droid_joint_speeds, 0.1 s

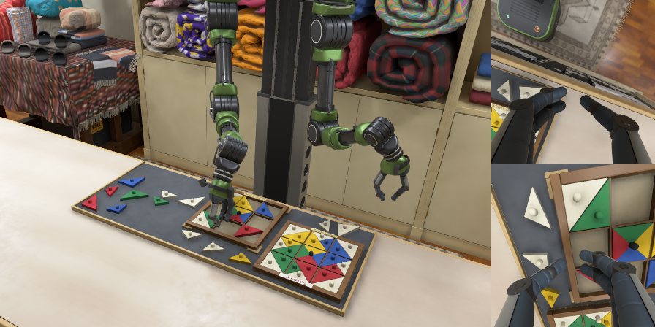R joints -34 32 65 -24 -66 -139, 624 96 978, -3 0 -100, -100 5 3, 19, tips 0 -19 146, 12 18 147, -12 17 146. L joints 48 0 120 -33 -95 -132, 299 551 1038, 0 0 -100, -28 96 0, 20, tips 0 19 146, 12 -18 146, -12 -18 146. Torso joints 753. Base. Camera 1616 678 1809, -79 -40 -48, -46 89 3

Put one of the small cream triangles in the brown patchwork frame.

[0.40, 0.01, -0.15, 0.51, 0.43, -0.89, 0.84, 0.000, 0.000, 0.000, 0.000, 0.000, 0.000, 0.000, 0.000, 0.000, 0.01, 0.00, 0.00, 0.00, 0.00, 0.00, 0.84, 0.000, 0.000, 0.000, 0.000, 0.000, 0.000, 0.000, 0.000, 0.000, 0.000, 0.000, 0.000, 0.00]
